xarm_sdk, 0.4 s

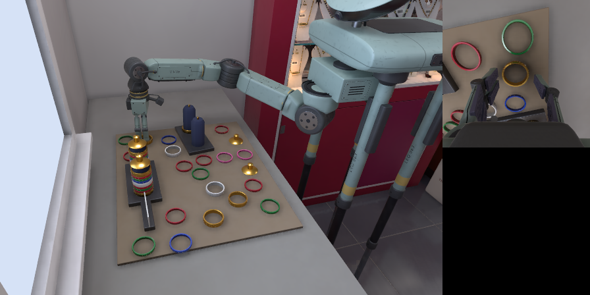R 819 -201 54, 0 0 -100, -15 -99 0, 69. Base. Camera 811 860 691, -23 -79 -56, -97 25 4
arm.set_servo_cartesian([819.3, -200.7, 54.4, -179.9, 0.3, -8.7])
arm.set_gripper_position(490)
base.move(0.0, 0.0, 0.0)

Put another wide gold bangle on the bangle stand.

arm.set_servo_cartesian([818.6, -200.4, 46.3, -180.0, -0.1, -8.7])
